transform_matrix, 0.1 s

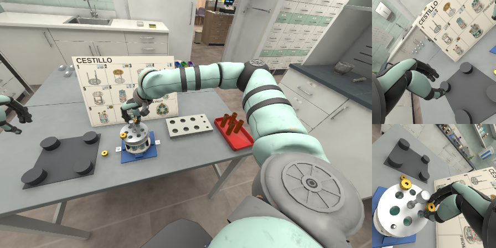R 540 -137 114, -1 -1 -100, 77 63 -1, 19, tips 10 23 105, 21 55 106, 5 54 106. L 587 136 202, 0 0 -100, -94 34 0, 28, tips 13 -19 105, 20 -59 106, 5 -60 106. Base. Camera 142 -52 495, 52 -47 -71, -60 -79 9
right matrix: -0.633 0.774 -0.007 0.540 0.774 0.633 -0.010 -0.137 -0.004 -0.011 -1.000 0.114; gripper: 0.019; thumb: 0.010 0.023 0.105; index: 0.021 0.055 0.106; middle: 0.005 0.054 0.106
left matrix: -0.338 -0.941 -0.002 0.587 -0.941 0.338 -0.004 0.136 0.005 0.001 -1.000 0.202; gripper: 0.028; thumb: 0.013 -0.019 0.105; index: 0.020 -0.059 0.106; middle: 0.005 -0.060 0.106
base: 0.000 0.000 0.000

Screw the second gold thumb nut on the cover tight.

right matrix: -0.901 0.434 0.001 0.542 0.434 0.901 -0.004 -0.138 -0.002 -0.003 -1.000 0.115; gripper: 0.022; thumb: 0.011 0.022 0.105; index: 0.021 0.057 0.106; middle: 0.005 0.056 0.106
left matrix: -0.338 -0.941 -0.002 0.587 -0.941 0.338 -0.004 0.135 0.004 0.001 -1.000 0.202; middle: 0.005 -0.060 0.105
